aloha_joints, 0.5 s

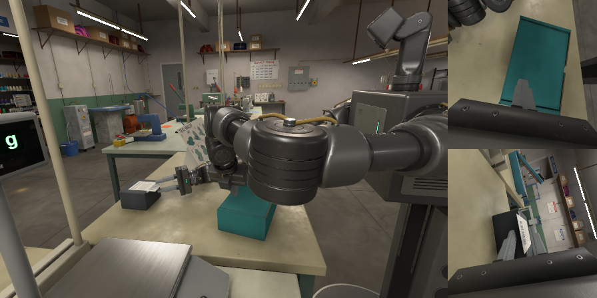R joints 63 -2 -74 33 9 1 -25, 850 38 77, 85 52 -9, 10 0 99, 28. L joints 92 34 -86 98 -70 19 59, 532 122 122, -8 -49 -87, -99 17 0, 0. Torso joints 652. Base. Camera 418 744 454, 22 -93 -28, -98 -22 -3
[1.609, 0.595, -1.502, 1.702, -1.214, 0.337, 1.022, 0.00, 1.098, -0.044, -1.291, 0.577, 0.164, 0.011, -0.439, 0.26, 0.652, 0.000, 0.000, 0.000]

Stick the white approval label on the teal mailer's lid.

[1.609, 0.594, -1.504, 1.698, -1.214, 0.339, 1.018, 0.01, 1.101, -0.046, -1.292, 0.570, 0.156, 0.010, -0.439, 0.00, 0.652, 0.000, 0.000, 0.000]
